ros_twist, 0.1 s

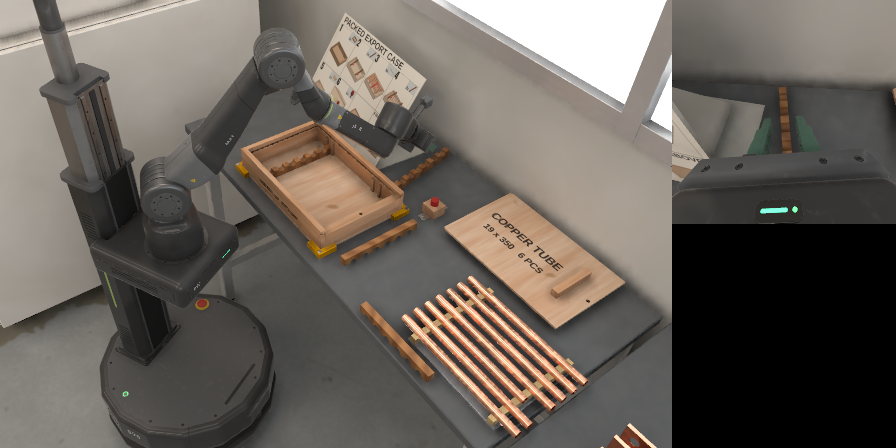R 523 544 102, 20 66 -72, 95 -30 -1, 34. Base. Camera 947 -870 1225, -31 64 -70, 89 46 3

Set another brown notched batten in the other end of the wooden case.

twist: {linear: {x: 0.002, y: 0.032, z: -0.136}, angular: {x: 0.00, y: 0.00, z: 0.00}}
gripper: {position: 0.034}
cmd_vel: {linear: {x: 0.000, y: 0.000}, angular: {z: 0.00}}
